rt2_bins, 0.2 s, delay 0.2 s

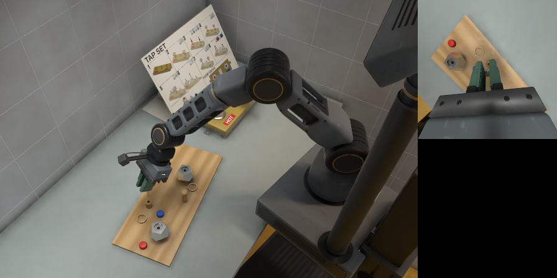R 452 384 962, 10 49 -86, 98 -19 1, 12. Base. Camera -149 724 1938, 46 -47 -76, -71 -70 0

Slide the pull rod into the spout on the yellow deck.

0 141 84 135 129 128 102 255 128 128 128
